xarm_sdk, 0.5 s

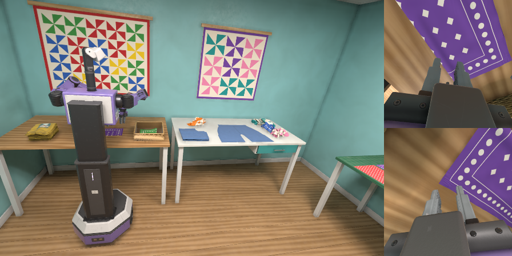R 528 -116 78, -11 8 -99, -77 62 14, 30. L 396 -12 105, 1 6 -100, 79 -62 -3, 27. Base. Camera -1429 -469 881, 90 -19 -39, -17 -98 9
right.set_servo_cartesian([527.7, -115.6, 77.9, 172.2, -0.3, -128.6])
right.set_gripper_position(271)
left.set_servo_cartesian([395.9, -12.2, 105.2, -178.1, -2.9, 51.8])
left.set_gripper_position(247)
base.move(0.0, 0.0, 0.0)

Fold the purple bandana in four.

right.set_servo_cartesian([525.7, -112.6, 74.2, 174.6, -1.7, -131.3])
right.set_gripper_position(298)
left.set_servo_cartesian([378.7, -64.1, 93.3, -175.2, -3.4, 8.4])
left.set_gripper_position(275)
base.move(-0.2, 0.0, 0.0)
